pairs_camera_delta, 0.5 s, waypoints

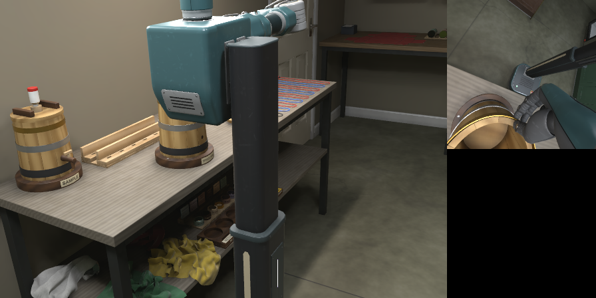R -93 -170 1611, -34 71 61, 63 66 -42, 0, tips 15 37 124, 21 52 125, 4 53 124, -13 49 122, -28 51 109. Base. Camera 676, -4 -93 -37

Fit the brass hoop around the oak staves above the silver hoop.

position x=+1 y=+0 z=+1 rotation rx=-0.1 ry=+0.1 rz=-0.1 grip=+6 thumb thumb_x=+0 thumb_y=-3 thumb_z=+0 index index_x=+0 index_y=+3 index_z=+0 middle middle_x=+0 middle_y=+3 middle_z=+0 ring ring_x=+0 ring_y=+3 ring_z=+0 little little_x=+0 little_y=+3 little_z=+0 | base forward=+0 left=-1 turn_left=+0.0
